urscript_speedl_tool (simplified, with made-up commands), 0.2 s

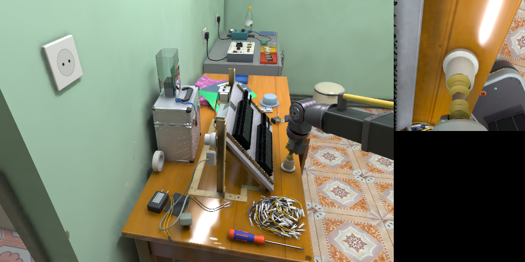R 295 603 748, -6 100 7, 96 4 28, 0. Camera 1415, -2 54 84, 100 4 0

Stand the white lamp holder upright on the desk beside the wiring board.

speedl(in_tool([0.001, 0.000, -0.010, 0.00, 0.00, 0.00]), a=5)
rq_move(0)
